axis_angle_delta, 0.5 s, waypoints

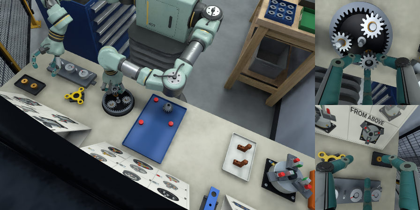R 523 -369 161, 56 -18 -81, -27 -96 3, 77, tips 0 -46 146, 40 23 146, -40 23 147. L 416 -84 60, -6 -3 -100, 81 -59 -3, 36, tips 0 30 146, 21 -12 146, -20 -12 146. Base. Camera 886 322 896, -50 -18 -85, -44 89 7

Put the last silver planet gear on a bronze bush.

right position: 0.0 0.0 0.0; rotation: 0.84 -0.54 0.12 0.1; gripper: 7.7; thumb: 0.0 0.0 0.0; index: 0.0 0.0 0.0; middle: 0.0 0.1 0.0
left position: -0.1 -0.1 -0.7; rotation: 0.40 -0.92 0.00 4.0; gripper: 2.1; thumb: 0.0 -2.0 -0.8; index: -2.4 1.3 -1.3; middle: 2.2 1.5 -1.3
base: 0.0 0.0 0.0
